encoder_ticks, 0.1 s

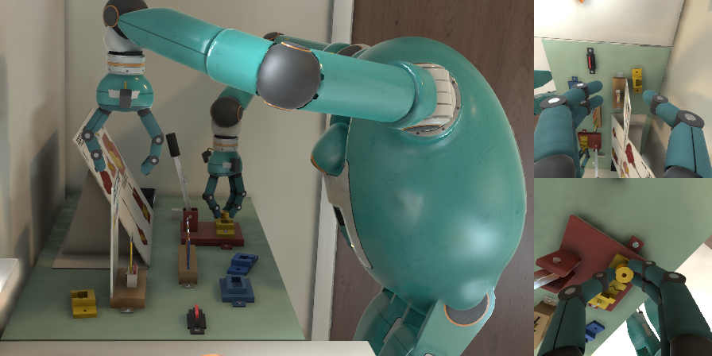R joints 77 87 -83 132 76 -67 -150, 337 -292 52, -1 0 -100, -82 -58 1, 16, tips 0 -17 145, 12 15 146, -12 16 147. L joints 100 65 -62 85 -84 101 44, 544 252 278, 1 -1 -100, 100 1 1, 56, tips 0 37 145, 12 -36 146, -12 -36 146. Torso joints 449. Base. Camera 482 1584 566, -13 -97 -22, -99 12 5
2921,3038,1106,3548,2916,1287,347,16,0,-17,145,12,15,146,-12,16,147,3184,2788,1341,3012,1097,3200,2546,56,0,37,145,12,-36,146,-12,-36,146,449,0,0,2048

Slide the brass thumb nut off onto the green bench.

2926,3042,1109,3552,2923,1283,317,1,0,-6,141,12,8,143,-12,6,143,3184,2789,1341,3013,1097,3200,2545,57,0,37,146,12,-36,146,-12,-36,146,449,0,0,2048
